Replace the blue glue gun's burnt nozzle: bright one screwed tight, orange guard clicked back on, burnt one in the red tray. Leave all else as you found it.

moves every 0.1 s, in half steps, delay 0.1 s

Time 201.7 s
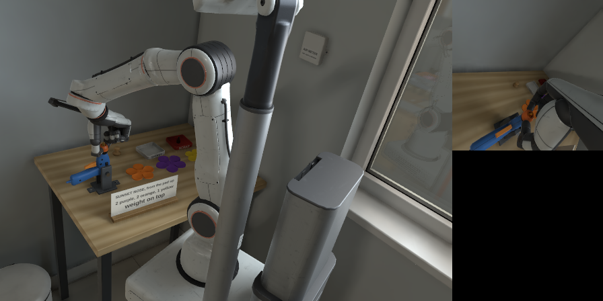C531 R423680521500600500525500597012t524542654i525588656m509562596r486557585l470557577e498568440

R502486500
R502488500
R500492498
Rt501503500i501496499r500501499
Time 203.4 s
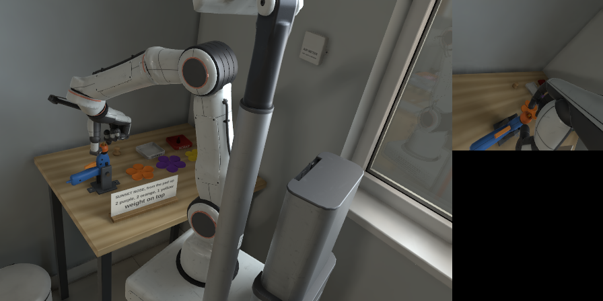C531 R423678521500600500524500597027t523533655i523600656m509561601r486557589l469556581e499568439

Rr500500503l501500503
Rm500500502
R502494498
R502482498
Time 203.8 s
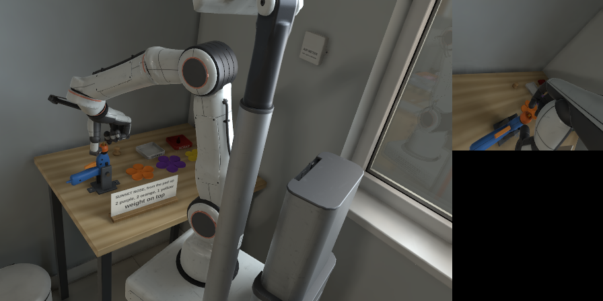C531 R423678521500600500524500597028t523532654i523601656m509561605r486557594l470555584e499568439

R500464500
R502448498
R507436493504500503500
R517436485508500510500
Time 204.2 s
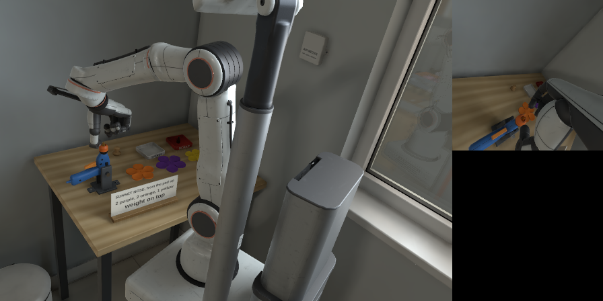C531 R423669521499600500524500597028t523532654i523601656m509562606r486557594l470555585e502567438

R531446473515500517500
R541458464523500522500
R542462459524500526500
R541464461524500526500
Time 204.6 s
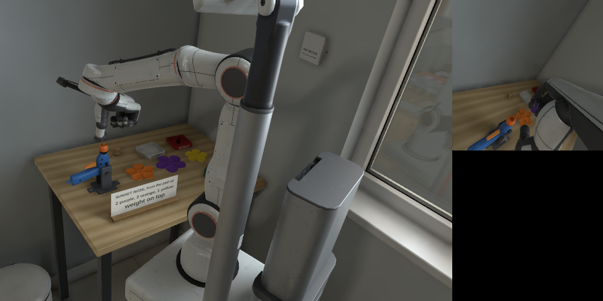C531 R429658515485598514525490596028t523532654i523601656m509562606r486557594l470555585e518566428

R541466461524500524500
R539468462522500524500
R537468464520502524500
R531474471517502519500
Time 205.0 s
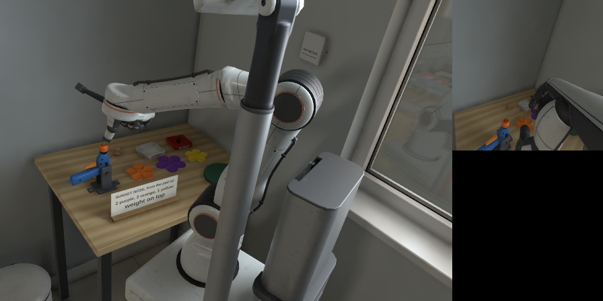C531 R435651508468590530528478594028t523532654i523601656m509562606r486557594l470555585e542570418

R522482479512500512500
R512490488507500507500
R505496497
hold
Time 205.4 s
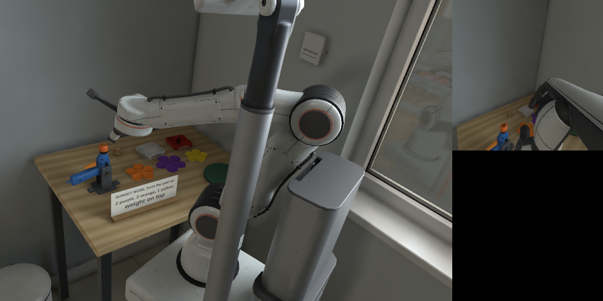C531 R440646503458582540531472591028t523532654i523601656m509562606r486557594l470555585e555576416

hold
hold
hold
hold
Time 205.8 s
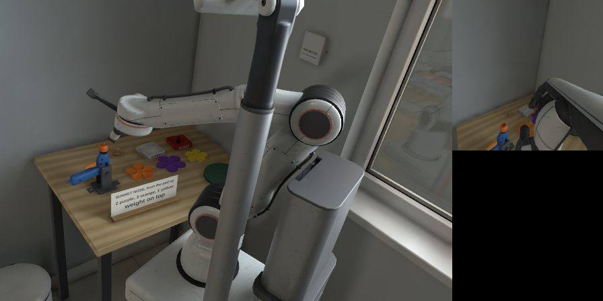C531 R440646503458582539531472591028t523532654i523601656m509562606r486557594l470555585e555576416

hold
hold
hold
hold
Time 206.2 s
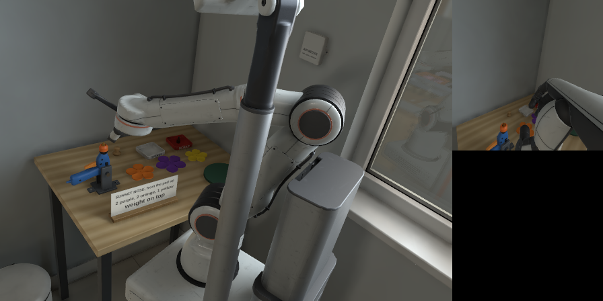C531 R440646503459582539531472591028t523532654i523601656m509562606r486557594l470555585e555576416

hold
hold
hold
hold
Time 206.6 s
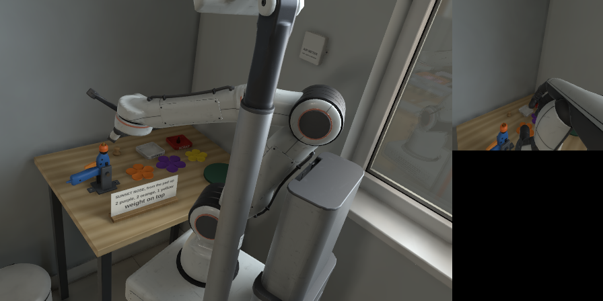C531 R440646503459582539531472591028t523532654i523601656m509562606r486557594l470555585e555576416

done
